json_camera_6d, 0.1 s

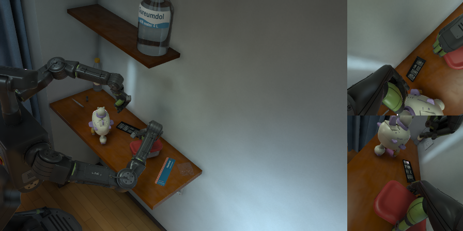R -155 162 1699, -3 79 61, -42 -56 71, 95, tips 15 -12 123, 20 98 125, 4 98 125, -12 99 122, -28 91 108. L -297 -24 1702, -46 74 48, -60 14 -79, 0, tips 21 -44 80, 17 -48 124, 6 -44 74, -10 -40 66, -23 -39 60. Base. Camera 1271, 14 -77 -62
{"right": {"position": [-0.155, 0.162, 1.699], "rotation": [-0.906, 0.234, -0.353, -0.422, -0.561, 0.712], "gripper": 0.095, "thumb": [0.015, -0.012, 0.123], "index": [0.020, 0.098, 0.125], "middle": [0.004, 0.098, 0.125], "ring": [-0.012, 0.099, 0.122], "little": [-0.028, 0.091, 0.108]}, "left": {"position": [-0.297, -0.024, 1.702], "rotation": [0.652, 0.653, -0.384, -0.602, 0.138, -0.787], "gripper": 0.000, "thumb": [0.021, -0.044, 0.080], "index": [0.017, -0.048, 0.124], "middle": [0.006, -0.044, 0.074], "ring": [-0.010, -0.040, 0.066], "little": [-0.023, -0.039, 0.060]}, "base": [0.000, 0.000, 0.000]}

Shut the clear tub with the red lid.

{"right": {"position": [-0.155, 0.165, 1.701], "rotation": [-0.906, 0.225, -0.358, -0.419, -0.580, 0.698], "gripper": 0.079, "thumb": [0.015, 0.027, 0.127], "index": [0.020, 0.073, 0.126], "middle": [0.004, 0.083, 0.125], "ring": [-0.012, 0.093, 0.123], "little": [-0.028, 0.091, 0.108]}, "left": {"position": [-0.297, -0.024, 1.703], "rotation": [0.653, 0.653, -0.385, -0.602, 0.138, -0.787], "gripper": 0.000, "thumb": [0.021, -0.044, 0.080], "index": [0.017, -0.048, 0.125], "middle": [0.006, -0.044, 0.074], "ring": [-0.010, -0.041, 0.067], "little": [-0.023, -0.039, 0.060]}, "base": [0.000, 0.000, 0.000]}
